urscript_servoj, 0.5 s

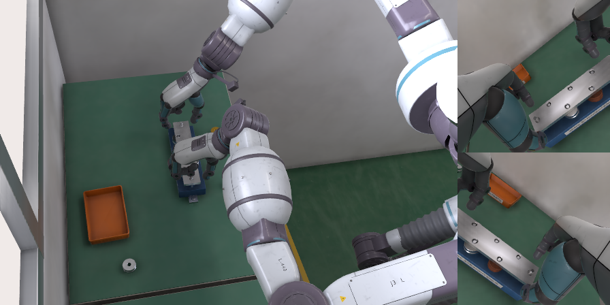R joints -1 125 12 116 68 -25 57, 710 -376 76, 1 0 -100, 99 16 1, 34, tips 21 20 153, 22 95 154, 8 54 93. L joints 114 12 -84 105 43 -93 83, 701 -191 78, 2 0 -100, -100 9 -2, 34, tips 21 -21 153, 22 -95 154, 9 -55 93. Torso joints 331. Camera 805 627 1265, -14 -59 -80, -99 16 6
servoj([-0.0217, 2.1767, 0.2170, 2.0272, 1.1898, -0.4382, 0.9995]) # right
rq_move(182) # right
set_thumb([0.021, 0.020, 0.153]) # right
set_index([0.022, 0.095, 0.154]) # right
set_middle([0.008, 0.054, 0.093]) # right
servoj([1.9848, 0.2177, -1.4665, 1.8289, 0.7590, -1.6184, 1.4505]) # left
rq_move(183) # left
set_thumb([0.021, -0.021, 0.153]) # left
set_index([0.022, -0.095, 0.154]) # left
set_middle([0.009, -0.055, 0.093]) # left
set_torso([0.331])

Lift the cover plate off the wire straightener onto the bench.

servoj([-0.0604, 2.1488, 0.2389, 2.0274, 1.1132, -0.4450, 1.0444]) # right
rq_move(205) # right
set_thumb([0.021, 0.028, 0.153]) # right
set_index([0.022, 0.088, 0.154]) # right
servoj([1.9728, 0.2179, -1.4917, 1.8274, 0.7377, -1.6048, 1.4732]) # left
rq_move(204) # left
set_thumb([0.021, -0.028, 0.153]) # left
set_index([0.022, -0.089, 0.154]) # left
